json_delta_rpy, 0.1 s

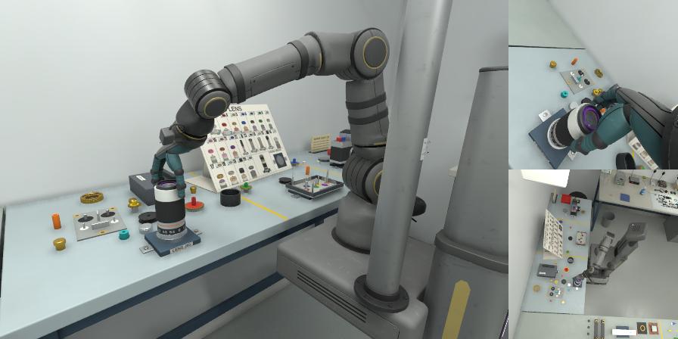R 292 384 122, 0 2 -100, 99 17 0, 65, tips 13 1 105, 21 78 105, 6 78 105. Base. Camera -224 598 314, 73 -62 -27, -65 -76 2

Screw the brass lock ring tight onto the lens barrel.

{"arm": {"grip": 0.92}}
